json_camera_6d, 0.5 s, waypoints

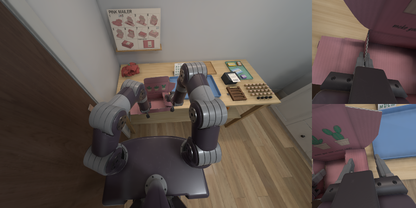R 119 -70 883, -8 -23 97, 99 -10 6, 64. L -96 -2 941, -8 -12 99, 99 -9 7, 7. Base. Camera 1622, 0 -52 -85
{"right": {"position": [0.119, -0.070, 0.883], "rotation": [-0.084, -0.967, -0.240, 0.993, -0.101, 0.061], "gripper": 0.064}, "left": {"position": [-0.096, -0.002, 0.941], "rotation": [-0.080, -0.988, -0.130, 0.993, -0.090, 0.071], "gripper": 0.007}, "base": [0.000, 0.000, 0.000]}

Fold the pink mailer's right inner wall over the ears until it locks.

{"right": {"position": [0.115, -0.061, 0.933], "rotation": [-0.086, -0.967, -0.238, 0.992, -0.104, 0.064], "gripper": 0.053}, "left": {"position": [-0.096, 0.002, 0.948], "rotation": [-0.079, -0.988, -0.131, 0.994, -0.088, 0.067], "gripper": 0.000}, "base": [0.000, 0.000, 0.000]}
